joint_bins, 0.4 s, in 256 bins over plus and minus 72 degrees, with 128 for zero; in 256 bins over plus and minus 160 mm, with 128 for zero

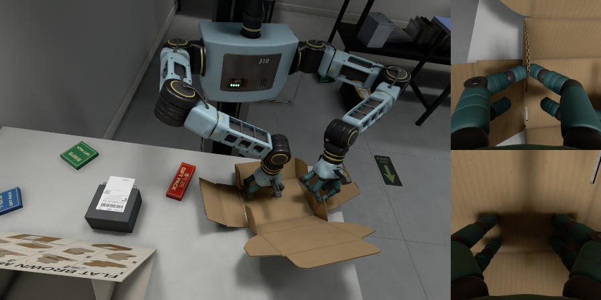R joints 100 11 -114 94 -81 67 -13, 425 7 15, 0 0 -100, 2 -100 0, 69, tips 19 -43 129, 19 43 129, -19 43 129, -19 -43 129. L joints 95 54 -101 116 -107 68 -24, 499 167 76, 35 -10 -93, -2 -99 10, 0, tips 19 8 130, 19 -5 124, -19 -26 110, -19 26 110. Torso joints 604. Base. Camera 854 -293 770, -62 21 -75, 20 97 11

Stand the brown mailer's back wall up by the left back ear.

128 128 128 128 128 128 128 150 128 128 128 128 128 128 128 128 128 128 128 128 126 132 126 137 122 127 134 0 128 128 128 128 128 128 128 128 128 128 128 128 127 128 128 128
